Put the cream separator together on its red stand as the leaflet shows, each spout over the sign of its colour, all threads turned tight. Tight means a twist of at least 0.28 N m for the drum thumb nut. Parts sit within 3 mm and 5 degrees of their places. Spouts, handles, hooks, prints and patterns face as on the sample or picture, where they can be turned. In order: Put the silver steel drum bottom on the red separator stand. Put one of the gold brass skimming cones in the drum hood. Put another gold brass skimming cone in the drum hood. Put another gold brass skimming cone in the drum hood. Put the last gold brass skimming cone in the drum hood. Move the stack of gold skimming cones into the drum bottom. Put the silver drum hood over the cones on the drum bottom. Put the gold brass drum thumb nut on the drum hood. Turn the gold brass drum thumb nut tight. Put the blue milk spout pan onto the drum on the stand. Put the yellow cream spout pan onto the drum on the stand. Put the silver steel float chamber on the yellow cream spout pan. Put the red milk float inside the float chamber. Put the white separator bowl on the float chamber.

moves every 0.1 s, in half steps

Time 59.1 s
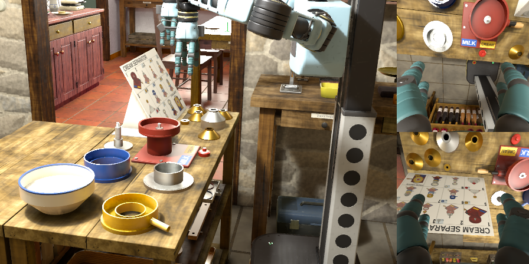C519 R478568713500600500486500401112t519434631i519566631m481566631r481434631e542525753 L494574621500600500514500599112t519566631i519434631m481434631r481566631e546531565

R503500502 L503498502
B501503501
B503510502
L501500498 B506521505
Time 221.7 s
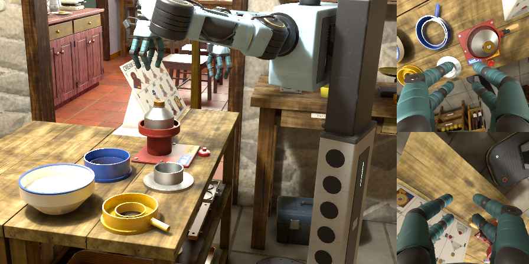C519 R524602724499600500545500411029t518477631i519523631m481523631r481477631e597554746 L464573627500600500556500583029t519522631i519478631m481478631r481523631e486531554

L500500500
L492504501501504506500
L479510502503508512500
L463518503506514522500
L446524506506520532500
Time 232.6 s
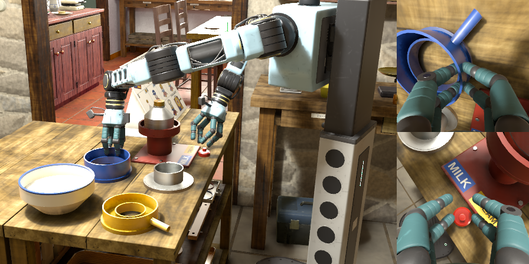C519 R507641644459584464433499574028t518477631i519522631m481522631r481478631e562558723 L436643622496597475513525596000t519505629i519493631m481493631r481506630e481564578

L503478500
L502476501
L503478502
hold
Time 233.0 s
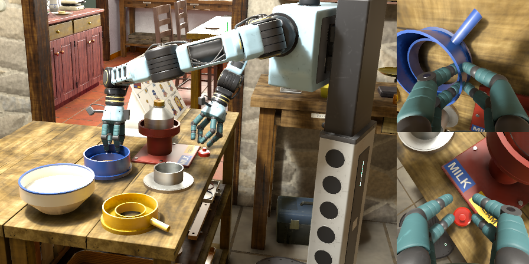C519 R507641644459584464433499574028t518477631i519522631m481522631r481478631e562558723 L436640622496597475513525596000t519505629i519493631m481493631r481506630e481563577

hold
Lt499473482i500541461
L503496500497500500500
hold
hold
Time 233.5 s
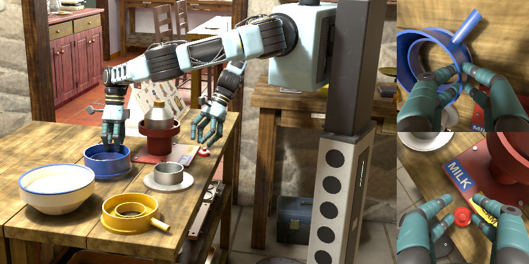C519 R507641644459584464433499574028t518477631i519522631m481522631r481478631e562558723 L436640622496597474513526596000t519505629i519493631m481493631r481506630e481563577

L503482500499492502500
L504466498499484502500
L508448496499468502500
L513438492500456500500
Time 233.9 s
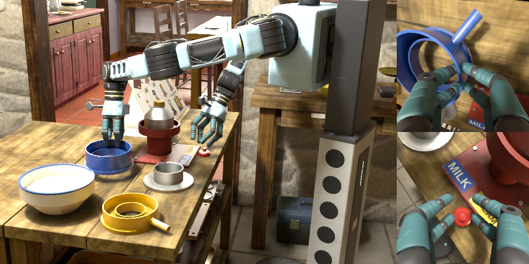C519 R507641644459584464433499574028t518477631i519522631m481522631r481478631e562558723 L436635622499597474503526597000t519505629i519493631m481493631r481506630e481561576

L518430489500440500500
L522424484498428499500
L526424482498418499500
L527424480498414499500
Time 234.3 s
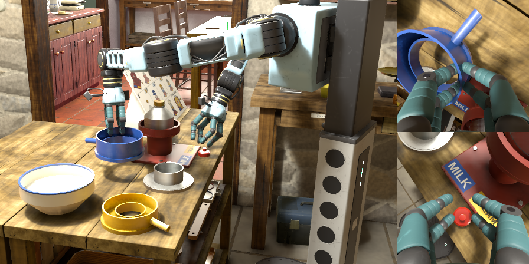C519 R507641644459584464433500574028t518477631i519522631m481522631r481478631e562558723 L440624620509597477466525591000t519505629i519493631m481493631r481506630e480558572

L530428480497412500500
L530432480497410500500
L531434481498410499500
L531436481498410499500t500474483i500542460m500542460
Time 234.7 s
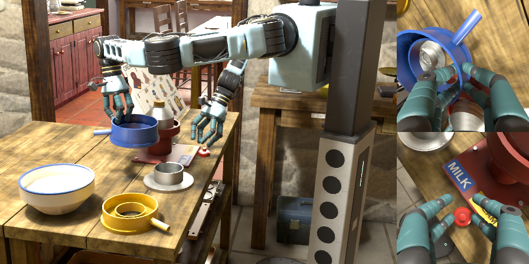C519 R507641644459584464433500574028t518477631i519522631m481522631r481478631e562558723 L444613617518597483427525564000t519505629i519493631m481493631r481506630e481555566

L533438482498410499500
L533440482498410499500
L535440483498410499500
L536440484501410498500
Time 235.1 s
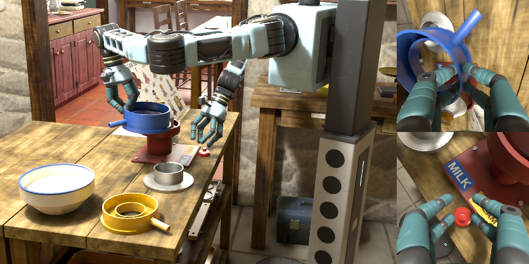C519 R507641644459584464433500574028t518477631i519522631m481522631r481478631e562558723 L449604614524597494405524521000t519505629i519493631m481493631r481506630e483553558

L539442487501410498500
L541442488501410498500
L543444492500410497500
L545444496500410497500
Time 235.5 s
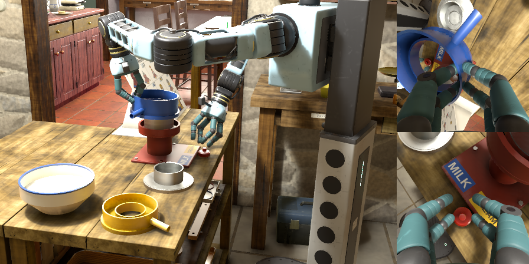C519 R507641644459584464433500574028t518477631i519522631m481522631r481478631e562558723 L455595612523597507407524474000t519505629i519493631m481493631r481506630e487550548

L549446504500410497500
L552450513501410498500
L553460529501410498500
L553474543502410497500e514488478
